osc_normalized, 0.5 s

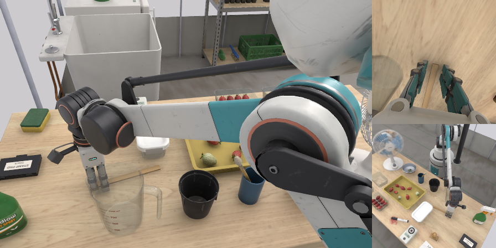R 595 504 21, 0 0 -100, 98 20 0, 40. Camera 56 391 655, 75 -18 -64, -20 -98 4

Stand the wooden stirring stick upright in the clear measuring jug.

[0.000, -0.002, -0.004, 0.000, 0.000, 0.000, 0.89]
